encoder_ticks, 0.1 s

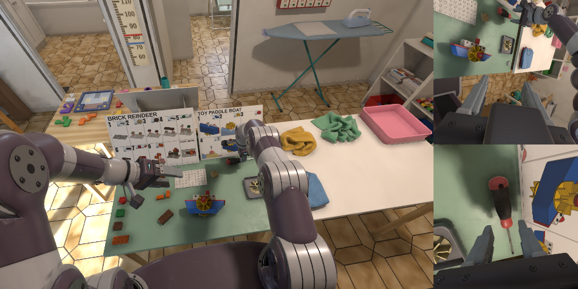R joints 6 74 18 44 -9 35 91, 609 -263 63, 13 -10 -99, 99 0 13, 44. L joints 7 -5 40 117 69 50 -62, 362 63 353, 16 -71 -69, -4 -70 71, 60. Torso joints 773. Base. Camera 19 -15 905, 63 -12 -77, -19 -98 0
2113,2892,2256,2551,1949,2450,3088,44,2127,1985,2498,3375,2839,2621,1341,60,773,0,0,2048

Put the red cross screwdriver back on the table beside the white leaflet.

2107,2787,2285,2625,1950,2458,3093,44,2127,1985,2498,3375,2839,2621,1342,60,773,0,0,2048
